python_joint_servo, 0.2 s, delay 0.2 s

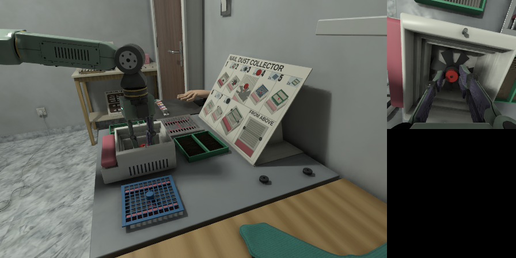R joints -95 109 88 121 73 82 -115, 569 226 56, 0 1 -100, 100 0 0, 33. Torso joints 584. Base. Camera 430 -333 362, 44 79 -43, 86 -50 -3
arm.servo_j([-1.665, 1.908, 1.538, 2.107, 1.269, 1.430, -2.001])
arm.gripper.move(0.033)
torso.move(0.584)
base.move(0.000, 0.000, 0.000)

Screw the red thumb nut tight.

arm.servo_j([-1.664, 1.870, 1.516, 2.107, 1.288, 1.464, -2.230])
arm.gripper.move(0.012)
